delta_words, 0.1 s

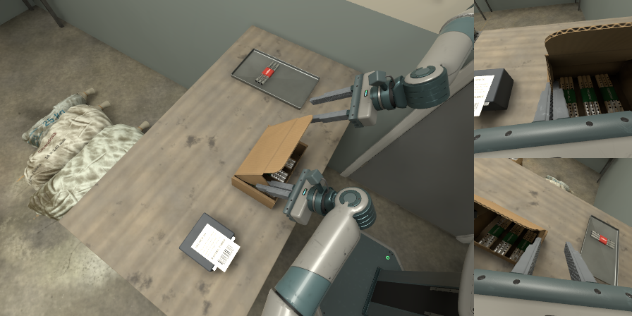R 234 539 414, -65 70 30, 27 -17 95, 52. L 84 633 211, -66 64 40, 50 -4 87, 3. Base. Camera 1607, 1 90 43, 100 -2 0

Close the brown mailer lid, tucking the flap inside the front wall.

R left 8 up 45 away 32 tipaway 7 ccw 18 tipright 7 L right 1 down 1 cw 1 open 2 B500500500
